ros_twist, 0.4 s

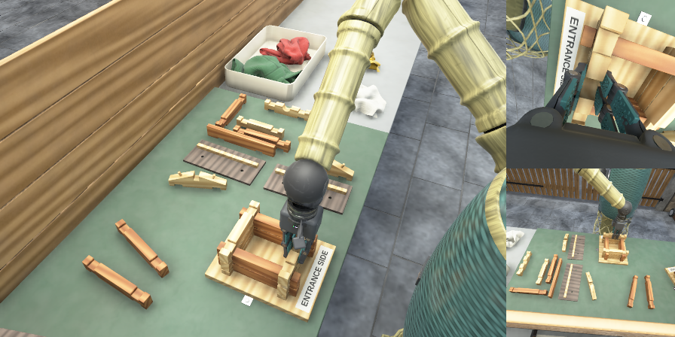R 454 28 109, 0 0 -100, 98 18 0, 24. Base. Camera 231 499 880, 42 -57 -70, -81 -59 -1

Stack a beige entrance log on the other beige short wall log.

twist: {linear: {x: 0.000, y: 0.001, z: -0.021}, angular: {x: 0.01, y: -0.01, z: 0.00}}
gripper: {position: 0.000}
cmd_vel: {linear: {x: 0.000, y: 0.000}, angular: {z: 0.000}}
